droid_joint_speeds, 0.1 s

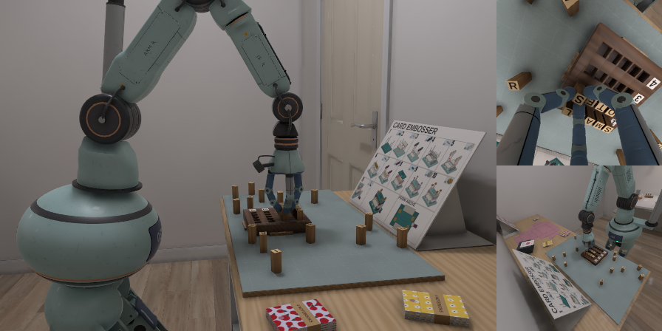R joints 7 23 120 2 30 -98, 392 -49 77, -3 0 -100, -1 100 0, 15, tips 0 -15 146, 14 8 147, -14 8 147. Torso joints 269. Base. Camera 189 -1007 364, 11 98 -18, 99 -12 -3

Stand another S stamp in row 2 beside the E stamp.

[0.00, 0.08, 0.00, 0.00, -0.07, 0.00, 1.00, 0.000, 0.000, 0.000, 0.000, 0.000, 0.000, 0.000, 0.000, 0.000, 0.000, 0.000, 0.000, 0.00]
